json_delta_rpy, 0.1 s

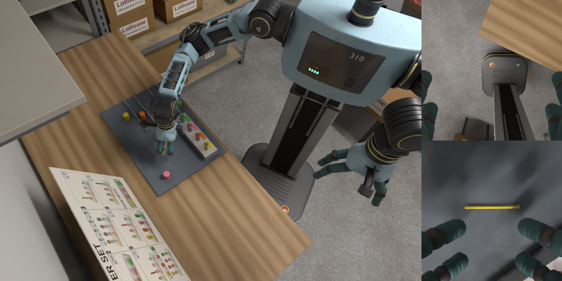R 397 -401 42, 0 1 -100, -94 -35 0, 43, tips 19 -29 114, 19 30 115, -19 30 116, -19 -30 115. L 434 126 370, 0 0 -100, 0 -100 0, 112, tips 19 66 131, 19 -66 131, -19 -66 131, -19 66 131. Base. Camera 830 -38 965, -48 -22 -85, -48 88 4

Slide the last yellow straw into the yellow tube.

{"right": {"position": {"x": 2.4, "y": 0.4, "z": 1.2}, "rotation": {"roll": 0.4, "pitch": 0.2, "yaw": -4.7}, "grip": 0.27, "thumb": {"thumb_x": 0.0, "thumb_y": 4.4, "thumb_z": 0.1}, "index": {"index_x": 0.0, "index_y": -3.7, "index_z": -0.1}, "middle": {"middle_x": 0.0, "middle_y": -3.7, "middle_z": -0.1}, "ring": {"ring_x": 0.0, "ring_y": 3.2, "ring_z": -0.1}}}
